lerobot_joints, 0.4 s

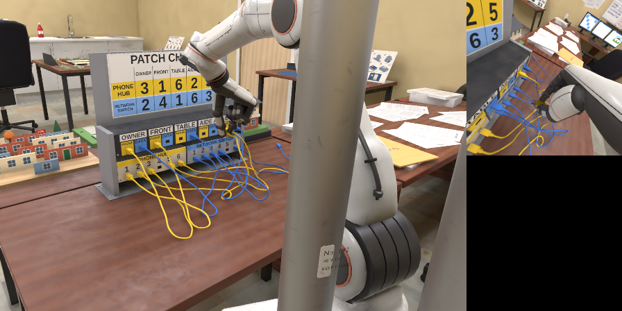R joints -12 22 86 -60 71 78, 734 24 182, 16 7 -98, 41 -91 0, 0, tips 20 52 176, 23 80 178, 10 64 88, -15 61 79, -31 60 72. Torso joints 369. Base. Camera -304 305 508, 90 -26 -36, -27 -96 2
{"j1.pos": -12.0, "j2.pos": 21.5, "j3.pos": 86.3, "j4.pos": -59.6, "j5.pos": 70.8, "j6.pos": 78.2, "grip.pos": 0, "thumb_x.pos": 20.0, "thumb_y.pos": 51.8, "thumb_z.pos": 176.3, "index_x.pos": 23.4, "index_y.pos": 80.4, "index_z.pos": 177.6, "middle_x.pos": 9.5, "middle_y.pos": 64.4, "middle_z.pos": 88.5, "ring_x.pos": -14.8, "ring_y.pos": 61.3, "ring_z.pos": 78.8, "little_x.pos": -31.5, "little_y.pos": 59.6, "little_z.pos": 71.6, "t1.pos": 369.3, "forward.pos": 0.0, "left.pos": 0.0, "turn_left.pos": 0.0}

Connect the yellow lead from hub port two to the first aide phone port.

{"j1.pos": -12.0, "j2.pos": 22.4, "j3.pos": 86.2, "j4.pos": -59.5, "j5.pos": 69.4, "j6.pos": 79.9, "grip.pos": 0, "thumb_x.pos": 28.0, "thumb_y.pos": 80.8, "thumb_z.pos": 165.3, "index_x.pos": 27.4, "index_y.pos": 54.4, "index_z.pos": 166.5, "middle_x.pos": 9.4, "middle_y.pos": 63.7, "middle_z.pos": 87.9, "ring_x.pos": -14.3, "ring_y.pos": 61.8, "ring_z.pos": 78.2, "little_x.pos": -30.7, "little_y.pos": 60.2, "little_z.pos": 71.9, "t1.pos": 369.4, "forward.pos": 0.0, "left.pos": 0.0, "turn_left.pos": 0.0}
